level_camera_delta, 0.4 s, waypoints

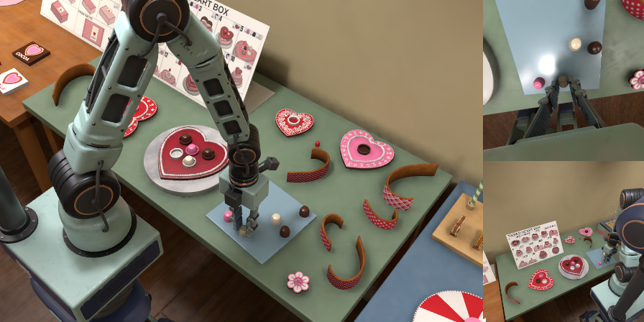R 1 1034 725, 0 100 0, 81 0 -59, 25. Base. Camera 1074, 0 74 67, 100 1 0

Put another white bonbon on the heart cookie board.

R482457537500501501499 B500500500
